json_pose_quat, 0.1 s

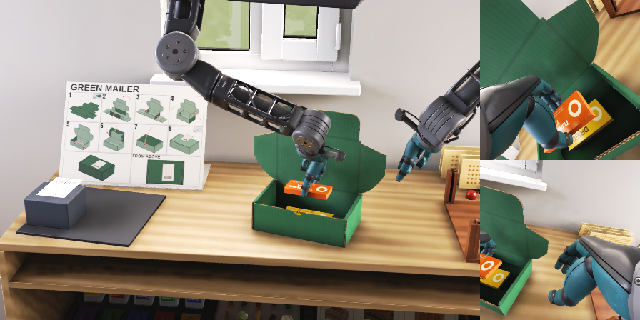R -53 -278 204, 3 37 -93, 100 -7 0, 40, tips 15 20 124, 24 74 125, 6 74 125, -10 40 66. L -23 -50 118, 3 24 -97, -100 7 -1, 49, tips 14 -14 124, 23 -78 125, 6 -78 125, -10 -42 56. Base. Camera -1631 -410 867, 88 30 -38, 32 -95 1
{"right": {"position": [-0.053, -0.278, 0.204], "rotation": [0.127, -0.719, -0.669, -0.139], "gripper": 0.040, "thumb": [0.015, 0.020, 0.124], "index": [0.024, 0.074, 0.125], "middle": [0.006, 0.074, 0.125], "ring": [-0.010, 0.040, 0.066]}, "left": {"position": [-0.023, -0.050, 0.118], "rotation": [0.093, -0.679, 0.724, 0.077], "gripper": 0.049, "thumb": [0.014, -0.014, 0.124], "index": [0.023, -0.078, 0.125], "middle": [0.006, -0.078, 0.125], "ring": [-0.010, -0.042, 0.056]}, "base": [0.000, 0.000, 0.000]}

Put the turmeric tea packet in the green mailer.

{"left": {"position": [-0.014, -0.051, 0.080], "gripper": 0.034, "thumb": [0.018, -0.055, 0.111], "index": [0.021, -0.056, 0.120], "middle": [0.006, -0.057, 0.118]}}
